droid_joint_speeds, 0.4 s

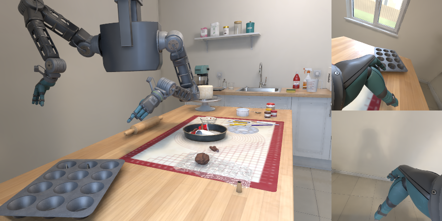R joints -30 139 -5 143 -99 71 23, 280 -435 221, 23 -18 -96, -62 -79 0, 96, tips 15 -12 123, 21 106 124, 4 106 125, -13 107 122. L joints -23 16 -10 134 33 -54 39, 386 78 165, 5 -75 -66, -100 -9 4, 62, tips 15 6 124, 16 -98 125, 6 -43 75, -10 -40 66. Torso joints 537. Camera 1354 352 387, -97 -12 -19, -12 99 -4

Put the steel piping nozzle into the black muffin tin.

[0.00, 0.00, 0.00, 0.00, 0.00, 0.00, 0.00, 0.00, 0.000, 0.000, 0.000, 0.000, 0.000, 0.000, 0.000, 0.000, 0.000, 0.000, 0.000, 0.000, -0.07, -0.15, 0.27, -0.02, -0.28, 0.06, 0.24, 0.62, 0.000, -0.029, 0.001, 0.000, 0.027, 0.001, 0.000, 0.000, 0.000, 0.000, 0.000, 0.000, 0.000]
